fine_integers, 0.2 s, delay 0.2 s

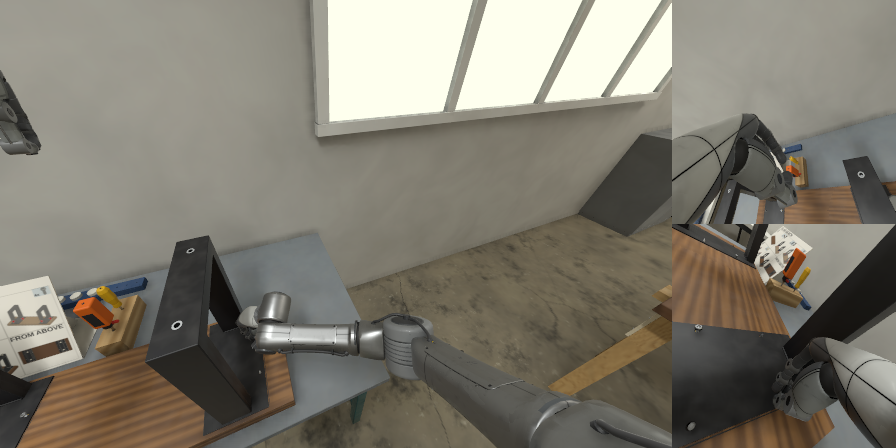R 515 255 741, 0 0 -100, 42 91 0, 1, tips 17 41 134, 26 58 136, 7 59 135, -11 46 62. L 460 404 1382, 0 0 -100, -75 -66 0, 4, tips 17 -36 122, 18 -66 124, 7 -47 80, -11 -44 71. Base. Head -2 37. Camera 142 0 1489, 79 -3 -61, -4 -100 0
51508,25468,74119,6793,30661,49,67,1706,4150,13407,2617,5816,13591,712,5858,13548,-1073,4623,6207,46020,40444,138179,28638,-12907,-16,440,1728,-3583,12181,1824,-6618,12423,688,-4668,7968,-1074,-4374,7137,0,0,0,-357,6522

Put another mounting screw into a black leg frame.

51365,25411,73393,6790,30673,46,24,1714,4731,13225,2501,5513,13429,677,5486,13346,-1071,4581,6205,46003,40437,138185,28639,-12907,-17,439,1733,-3577,12166,1811,-6563,12412,681,-4683,7996,-1076,-4373,7146,3,1,2,-357,6522
